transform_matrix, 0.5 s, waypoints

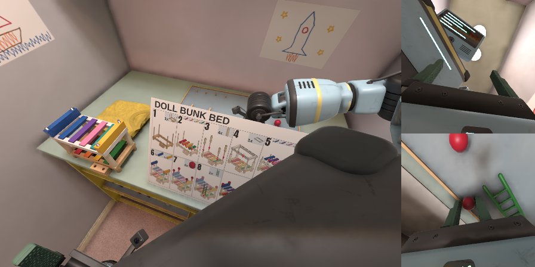R 393 -375 26, 0 0 -100, 26 -96 0, 34. L 225 92 306, 0 -20 98, 77 63 13, 110. Base. Head -30 50. Camera 160 -39 551, 56 -32 -76, -50 -87 0
right matrix: 0.964 0.265 0.003 0.393 0.265 -0.964 0.002 -0.375 0.003 -0.001 -1.000 0.026; gripper: 0.034
left matrix: 0.644 0.765 -0.003 0.225 -0.750 0.631 -0.199 0.092 -0.150 0.131 0.980 0.306; gripper: 0.110
base: 0.000 0.000 0.000
head: -0.525 0.871

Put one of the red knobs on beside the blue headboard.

right matrix: 0.964 0.265 0.003 0.393 0.265 -0.964 0.002 -0.374 0.004 -0.001 -1.000 0.047; gripper: 0.000
left matrix: 0.644 0.765 -0.003 0.225 -0.750 0.631 -0.199 0.092 -0.150 0.130 0.980 0.306
